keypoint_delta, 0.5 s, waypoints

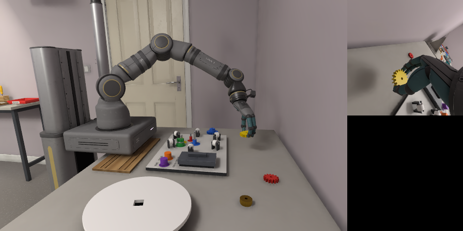R 258 244 751, 2 100 0, 9 0 -100, 41, tips 13 10 104, 20 63 105, 5 65 105. Base. Camera 319, -1 22 98, 100 5 0

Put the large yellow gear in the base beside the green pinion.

R361477555534501469459501527t501514499i499492499m500492498 B500500500
